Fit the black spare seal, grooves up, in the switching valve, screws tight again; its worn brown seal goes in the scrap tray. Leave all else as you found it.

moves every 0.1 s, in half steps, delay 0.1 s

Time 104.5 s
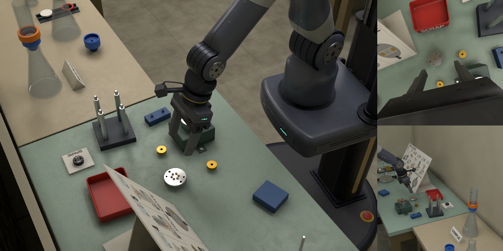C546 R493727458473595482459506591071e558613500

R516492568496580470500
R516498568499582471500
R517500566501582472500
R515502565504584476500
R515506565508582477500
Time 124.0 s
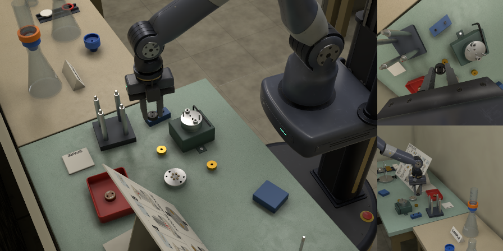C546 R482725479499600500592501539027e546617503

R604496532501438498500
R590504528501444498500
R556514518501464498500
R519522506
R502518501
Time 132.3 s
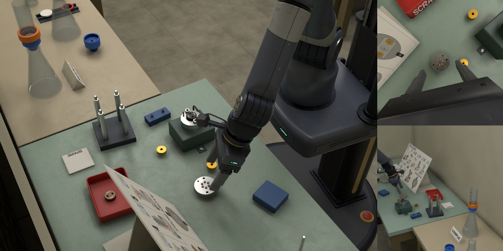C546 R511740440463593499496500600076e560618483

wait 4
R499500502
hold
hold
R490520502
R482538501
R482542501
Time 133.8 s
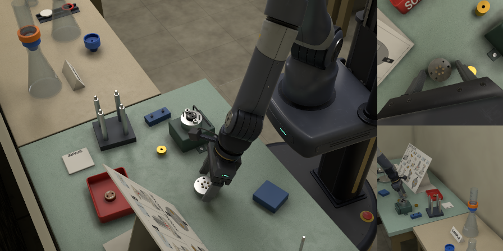C546 R507751440463593499496500600076e553624476

R502500501
hold
R501500503500500500460
R499498502500500500460
R499498502500500500460
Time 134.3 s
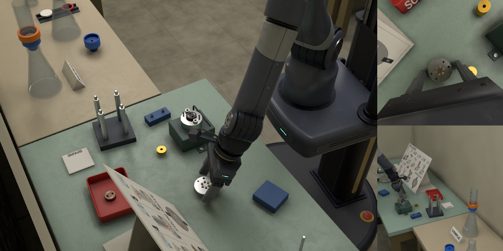C546 R507751440463593499495500600068e553624475

R500498500500500500460
R502500501500500500460
R501500503500500500490
R501500503500500500490
R501500503500500500490
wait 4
R499484502
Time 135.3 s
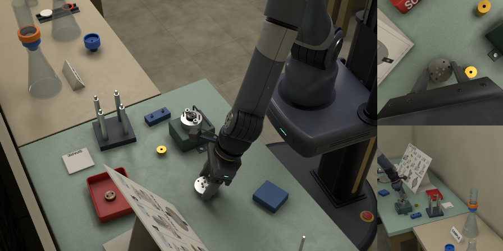C546 R507751440463593499495500600058e553624475

R500466504
R497446516500498500500
R496434535500494500500
R492434553498492499500
R489440565500490500500
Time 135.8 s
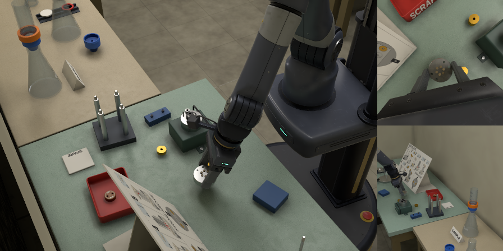C546 R506741444463593498493500600058e558618484

R487440569500490500500
R488444567499490502500
R487452571499488502500
R487462575502486501500
R486478577502482501500
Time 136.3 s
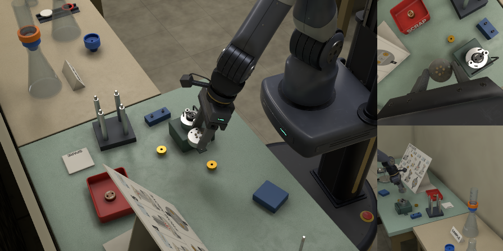C546 R503725464464593493482501598058e570610507

R486492577500480500500
R486498577500480500500
R487500571502480501500
R493506545
R498510519502496501500
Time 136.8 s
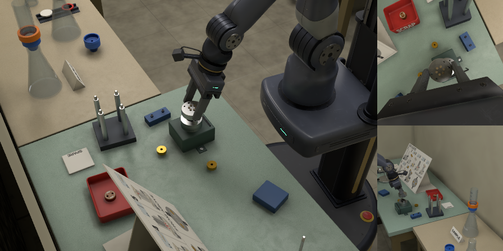C546 R500724484466593487465500594058e573609513

R498508504
R500502500500498500500
hold
hold
hold
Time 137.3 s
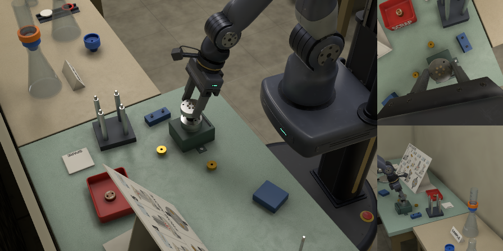C546 R499726484466593487464500593058e572609512

R500506500
R500514500
R500516500
R501512503
R501508503
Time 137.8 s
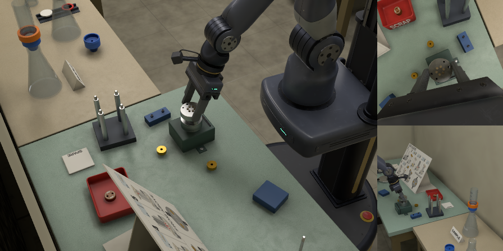C546 R499729484466593487464500593058e569609511

R502504501
R502502501
hold
hold
R500502500500500500512
hold
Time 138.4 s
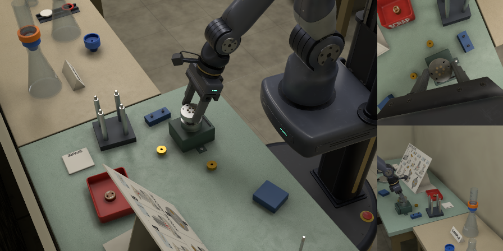C546 R499730484465593487464500593058e568610511

hold
hold
hold
hold
R504490502
R509476504
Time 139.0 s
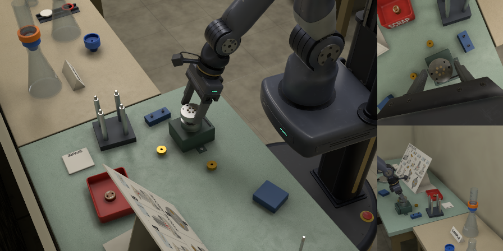C546 R499730484466593487464500593070e568610511

R509458510504488500500
R501442518512470497500
R490436524519450495500
R477446527526434496500
R468462528526426496500
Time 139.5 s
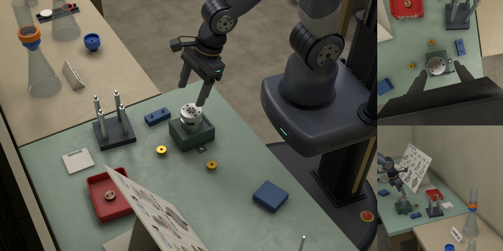C546 R499717488471595488439491579070e578608515

R466476529525424493500
R467490529525422493500
R467504529523420493500
R467516529518420493500
R466528529517420492500
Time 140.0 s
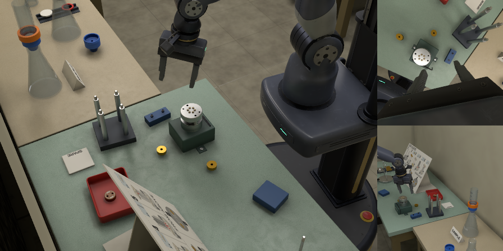C546 R490713496485599494402486515070e570609514

R468542528515420491500
R468558528513420490500
R471572527511426490500
R474580524508434491500
R482570516505452493500
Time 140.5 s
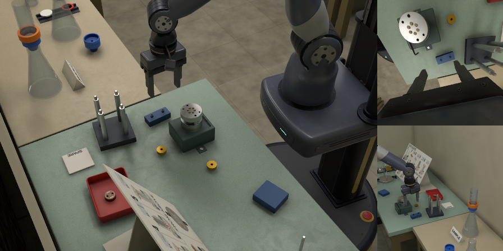C546 R482728503498600499417498444070e549615512

R492544508501478498500
R499522502
R502510501
hold
hold
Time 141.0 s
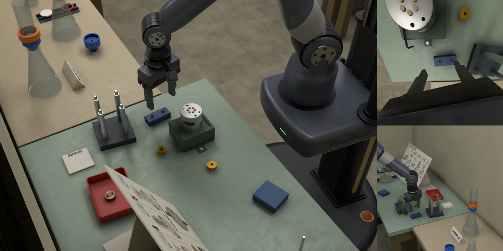C546 R480738505500600500427500432070e539620512

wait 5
R502500501
hold
hold
R502504501500500500460
R502508501500500500460
R502514501500500500460
R502518501500500500466
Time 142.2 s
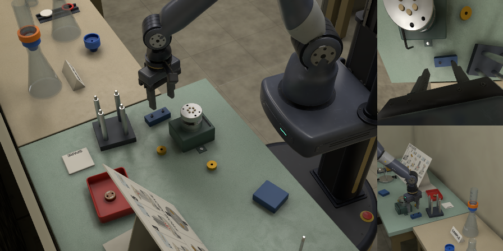C546 R480739505500600500427500432052e538620512

R502520501
R502520501
R502522501
R500522500
R502518501
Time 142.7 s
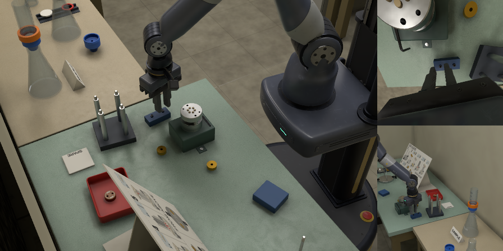C546 R480745505500600500427500432022e535622511

R502512501
R502506501
hold
hold
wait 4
R499500502500500500478
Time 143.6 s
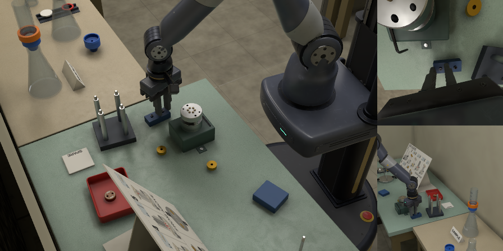C546 R480748505500600500427500432022e533623511

hold
hold
hold
hold
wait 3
R502490501
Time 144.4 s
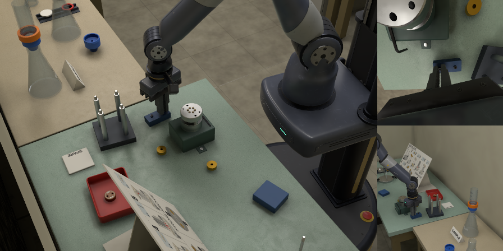C546 R480748505500600500427500432007e532624511

R502482501
R502476501
R500472500
R500472500
R503472499
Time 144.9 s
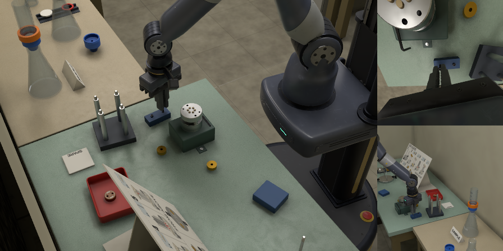C546 R480743505500600500427500432007e536622511

R507464494500502500500
R513454486500504500500
R525436474500508500500
R537420461500512500500
R543414456500514500500
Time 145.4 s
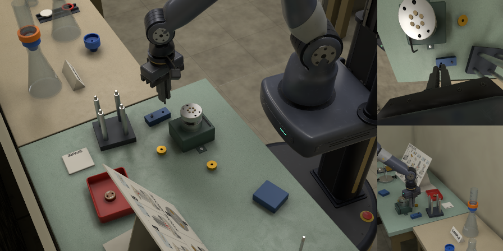C546 R483731502500600500425500434007e545617511

R548422451501516498500
R557452440499518497500
R563484431498520499500
R555506439498518499500
R544518454498514499500
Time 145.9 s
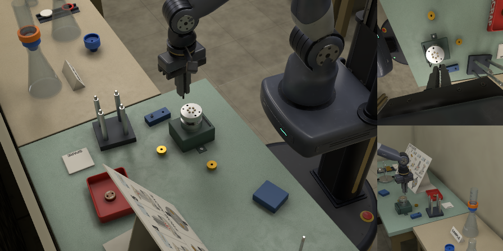C546 R497716486500600500415500447007e563611510

R524528475500508500500
R506528492
R500518500
hold
hold
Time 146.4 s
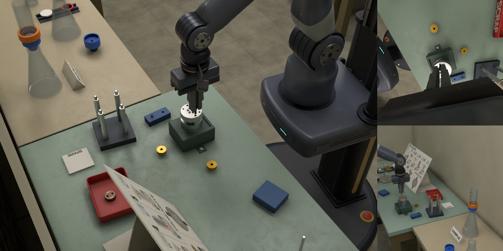C546 R503721480500600500412500453007e563611507

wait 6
R499500502
R500502504
R500502504
R499504502
R500504500
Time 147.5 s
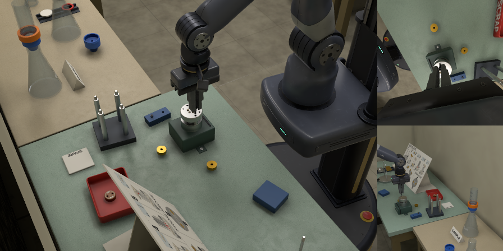C546 R503722480500600500412500453007e563611507

R500504500
R501504503
R501506503
hold
R500504500
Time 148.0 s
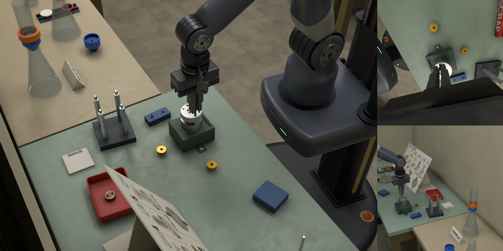C546 R503723480500600500412500453007e562611507

hold
hold
hold
R501510503
R501520503
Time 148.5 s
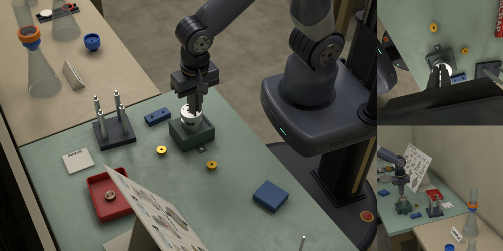C546 R503725480500600500412500453007e561612507

R500518500
R500512500
hold
hold
hold
R502502501500500500515
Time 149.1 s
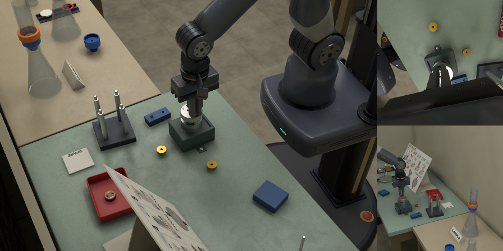C546 R503727480500600500412500453007e559612506

hold
hold
hold
R499498502
hold
R497490503
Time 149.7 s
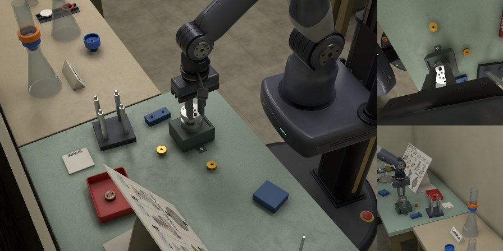C546 R503728480500600500412500453022e559612506

R490472507498498499500
R469462521498492499500
R437464544500484500500
R413484558500478500500
R411510559500478500500
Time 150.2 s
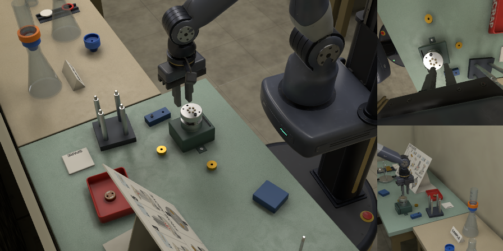C546 R490720488500600499417500444022e555613508

R420542554502480501500
R438572543502484501500
R453590532501488503500
R463598525499492502500
R478580516499494502500
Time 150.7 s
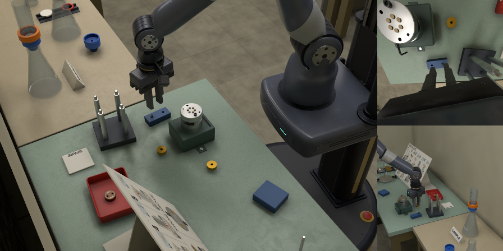C546 R474739499500600500426500433022e533623509

R492556508
R499528502
R502510501
hold
hold
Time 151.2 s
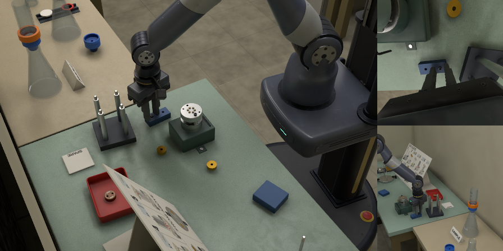C546 R472748500500600500427500432022e528627509

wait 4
R500498500500500500478
hold
R502500501
hold
hold
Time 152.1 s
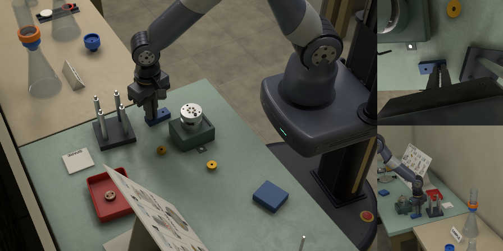C546 R472748500500600500427500432007e528627508

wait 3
R502492501
R502484501
R500474500
R500470500
R502474501
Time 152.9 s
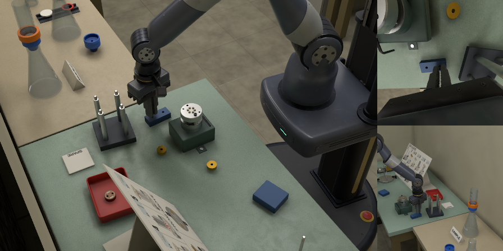C546 R472744500500600500427500432007e530625509

R503474499
R512468497500504500500
R526458492500508500500
R547444481500514500500
R567432472501520498500
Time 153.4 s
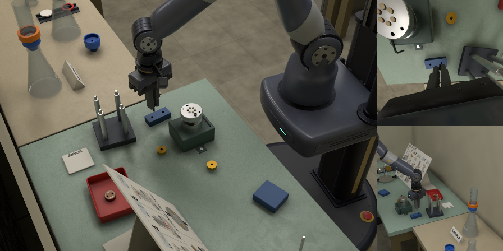C546 R475736499500600500425500434007e537621509

R576428470501522498500
R576432470500522500500
R566454474498518499500
R553476478499516497500
R532504488
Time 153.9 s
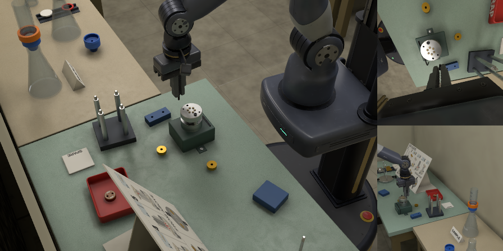C546 R494719491499600500414499449007e559612510

R511522496
R499518502
R499506502
hold
hold
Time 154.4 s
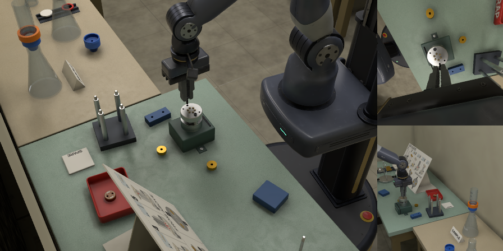C546 R497722490500600500412500453007e560611510

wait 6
R501500503
R501502503
R500504500
R500504500
R501504503
R501504503
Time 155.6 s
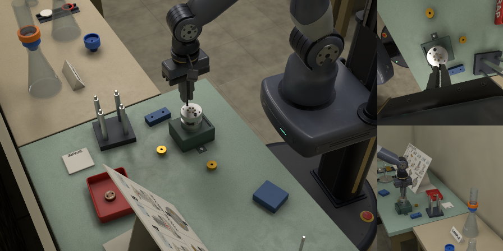C546 R497722490500600500412500453007e560611509

R500504500
R500504500
R500504500
hold
hold
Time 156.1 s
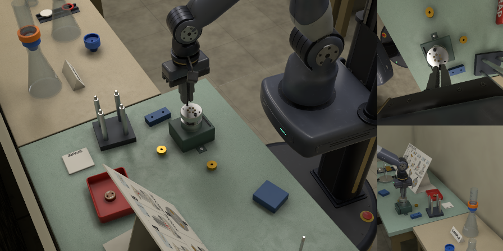C546 R497724490500600500412500453007e559612509

hold
R501512503
R501522503
R500518500
R500510500
hold
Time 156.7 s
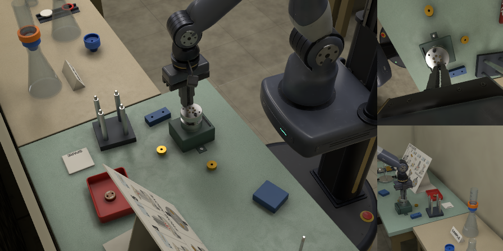C546 R497727490500600500412500453007e556612508

R500502500
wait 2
R500502500499502502515
hold
R502502501500500500500
hold
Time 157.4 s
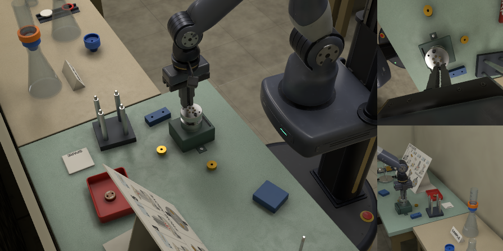C546 R497727490500600500412500453007e557612508

hold
hold
hold
R500500500
hold
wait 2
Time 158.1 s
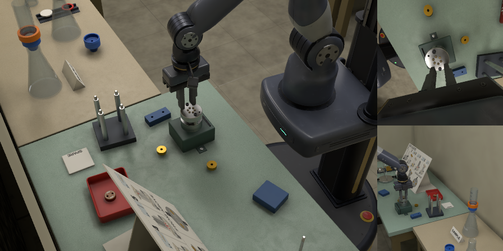C546 R497728490500600500412500453022e556613508

hold
R502492505
R504480511
R511482529
R524494556
R526522560
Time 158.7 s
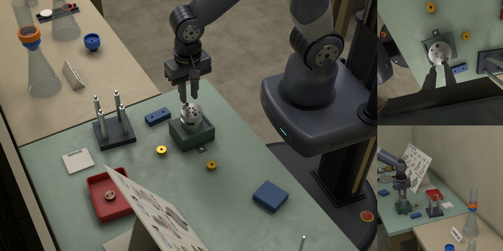C546 R499725494500600500412500453022e560611510

R518554538
R507570514
R502568505
R499550502
R500532500
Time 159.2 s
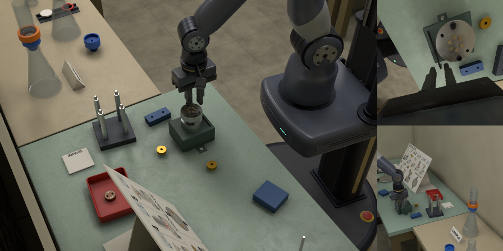C546 R503740501500600500412500453022e553613511

R500518500
hold
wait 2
R502500501
hold
hold
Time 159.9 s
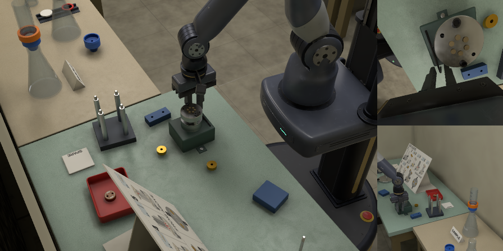C546 R503744501500600500412500453022e549615510

hold
hold
hold
hold
R500500500500500500478
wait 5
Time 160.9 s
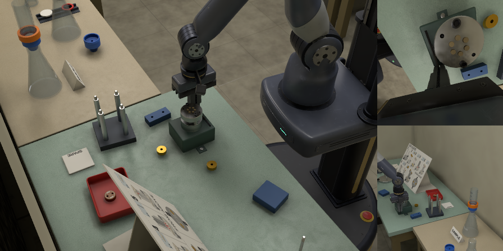C546 R502744501500600500412500453004e548615510

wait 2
R501486503
R501470503
R501446503
R501426503
R501416503
